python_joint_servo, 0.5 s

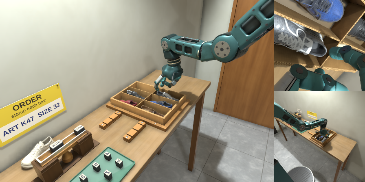R joints 32 31 59 -6 -103 -19, 514 -258 900, 42 -12 -90, 88 -19 44, 38, tips 0 30 106, 23 13 153, -22 13 152. Torso joints 813. Base. Camera 311 547 1356, 34 -80 -49, -93 -36 -6
arm.servo_j([0.550, 0.537, 1.038, -0.100, -1.798, -0.328])
arm.gripper.move(0.038)
arm.move_thumb(0.000, 0.030, 0.106)
arm.move_index(0.023, 0.013, 0.153)
arm.move_middle(-0.022, 0.013, 0.152)
torso.move(0.813)
base.move(0.000, 0.000, 0.000)

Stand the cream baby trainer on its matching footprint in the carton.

arm.servo_j([0.491, 0.561, 1.126, -0.299, -1.888, -0.946])
arm.gripper.move(0.037)
arm.move_thumb(0.000, 0.030, 0.107)
arm.move_index(0.022, 0.013, 0.153)
